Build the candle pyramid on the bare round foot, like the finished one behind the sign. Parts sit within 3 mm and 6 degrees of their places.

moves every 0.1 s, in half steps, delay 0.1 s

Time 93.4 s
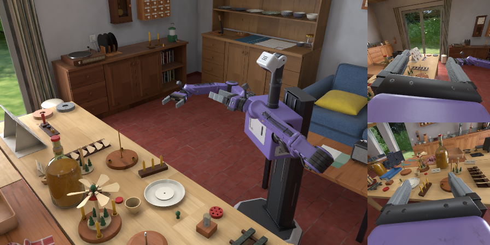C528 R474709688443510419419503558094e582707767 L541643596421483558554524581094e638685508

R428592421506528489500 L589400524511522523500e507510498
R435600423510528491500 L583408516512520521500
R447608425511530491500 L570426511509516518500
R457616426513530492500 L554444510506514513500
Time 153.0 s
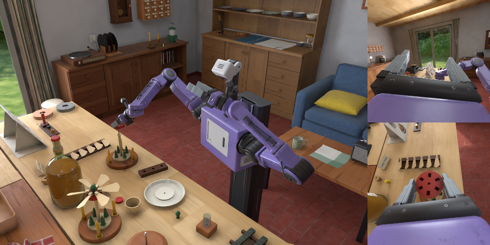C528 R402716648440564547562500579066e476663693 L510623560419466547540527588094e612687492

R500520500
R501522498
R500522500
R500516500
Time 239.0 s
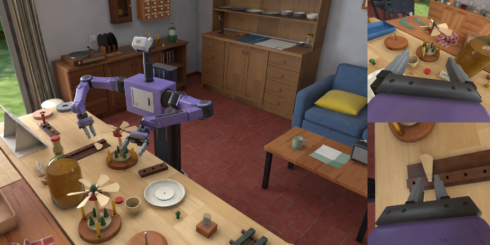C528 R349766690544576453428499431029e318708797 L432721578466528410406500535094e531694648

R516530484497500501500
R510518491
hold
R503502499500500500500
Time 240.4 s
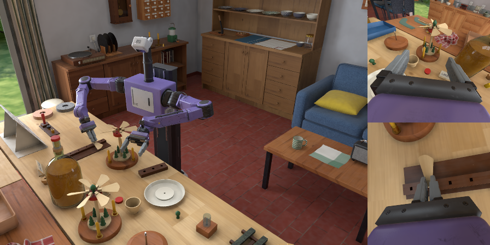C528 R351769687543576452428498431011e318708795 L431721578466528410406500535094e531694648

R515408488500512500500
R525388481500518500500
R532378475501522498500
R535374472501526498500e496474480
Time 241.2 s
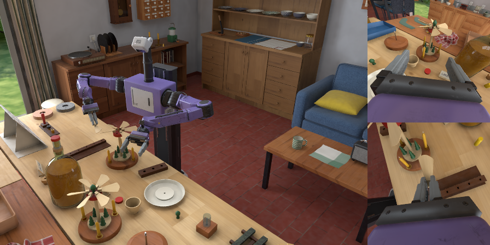C528 R361730679530576442412499452011e317698789 L431721578466527410406500535094e531694648

R565394450499538497500
R576408443499542497500
R584424438499544497500
R592444434499546497500
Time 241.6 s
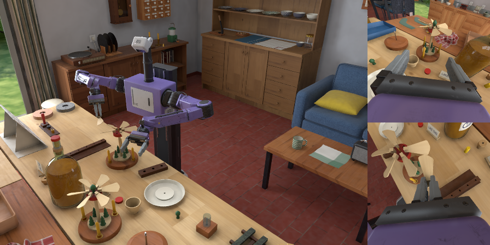C528 R373713670516576437403499474011e319686773 L431721578466527410406500535094e531694648

R597460432497548497500e554424371
R600478428497548497500
R603490427496548499500
R605500426498548499500
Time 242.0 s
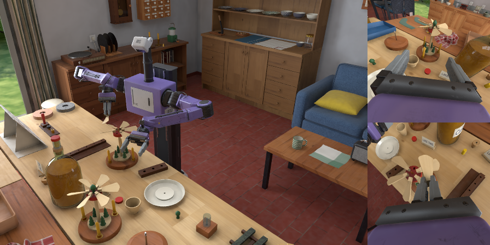C528 R390708657499575434400500502011e329673751 L431721578466528410406500535094e531694648

R605506426498546499500
R602514431499542497500
R590522440497538497500
R569524454499528497500
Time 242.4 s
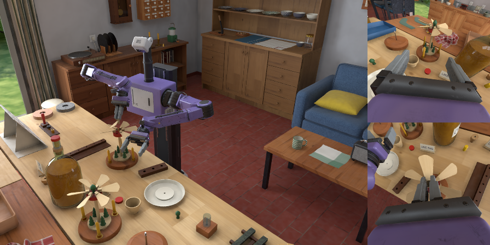C528 R407710645482575436404501528011e350665731 L432722578466528410406500535094e531694648

R544524469498518499500
R523516482
hold
hold
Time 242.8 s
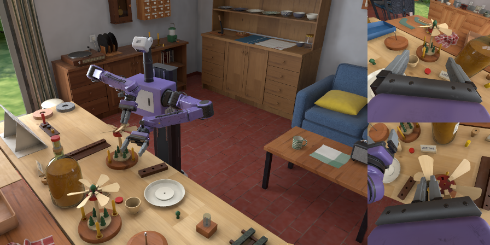C528 R413713641477574437406501535011e358665725 L432721578466528410406500535094e531694648

hold
hold
R485504499500498500500
R470508496
R445516494500494500500
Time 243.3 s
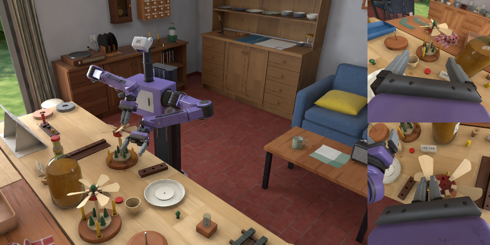C528 R412713641478574437406501535011e356666726 L432721578466527410406500535094e531694648

R433524492500492500500
R441528493
R460530495501496498500
R480520497500498500500
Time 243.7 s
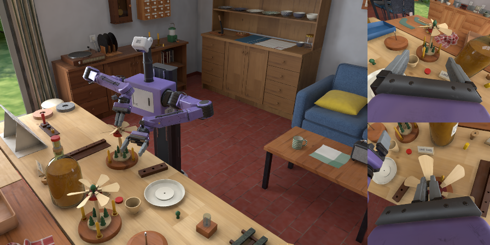C528 R402717640480574436405501531011e349670729 L431721578466528410406500535094e531694648

hold
hold
hold
R499504502
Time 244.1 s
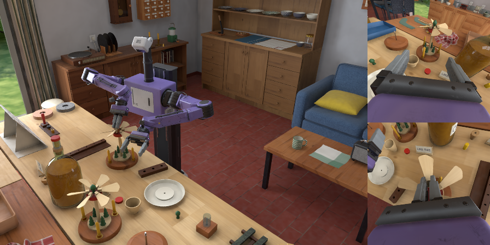C528 R401719639481574436405501530011e348670729 L432721578466528410406500535094e531694648

R502506501
R502510501
R500512500
R500514500
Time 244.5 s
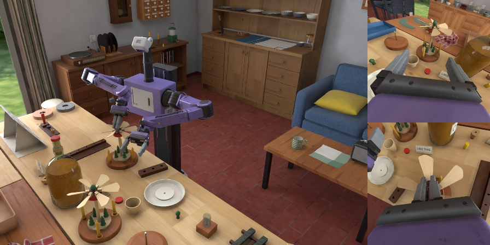C528 R401721639481574436405501530011e348671729 L432721578466528410406500535094e531694648

R500514500
R500510500
hold
hold
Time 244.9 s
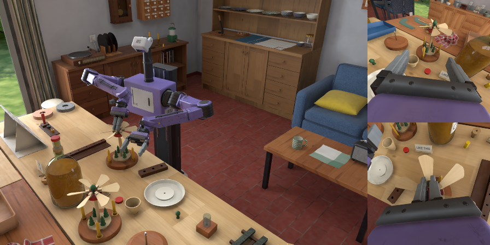C528 R401723639480574436405501531011e348672728 L432721578466528410406500535094e531694648

hold
R499504502
R499510502500502500500
R497510501500506500500
R497508501500508500500
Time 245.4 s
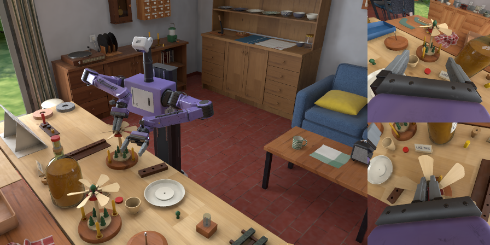C528 R400724639480574436405501532011e348672728 L432721578466528410406500535094e531694648

hold
hold
hold
R497500501500504500500
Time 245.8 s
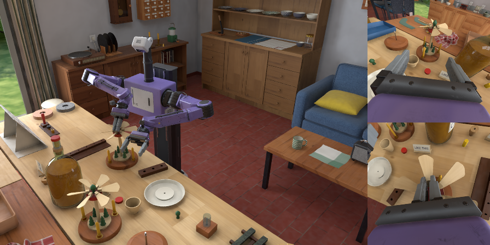C528 R400724640478574436406501534011e348672728 L432721578466527410406500535094e531694648

R497500501500506500500
R497500501
hold
hold
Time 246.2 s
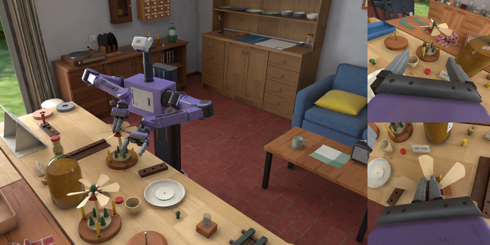C528 R400724640477574437407501536011e349671727 L432721578466528410406500535094e531694648

R498500499500500500510
R500500500500500500506
hold
hold
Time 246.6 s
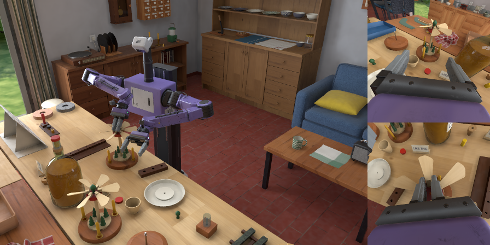C528 R400724640476574437407501537017e349671727 L432721578466528410406500535094e531694648

hold
hold
R499484502 L511508491503498499500
R495466503 L525516481504496499500
R475444506497502501500 L546530463509492499500
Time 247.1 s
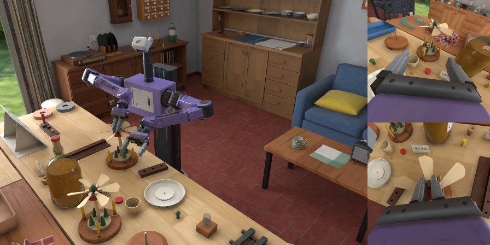C528 R400722640476574437407501536017e349670728 L433723576467529410406500534094e531695648

R451432513 L566542448511488498500
R417438520492504504500 L581554435516486497500
R392452527490504505500 L590562429516484497460
R373470531490504505500 L595564426518482498460
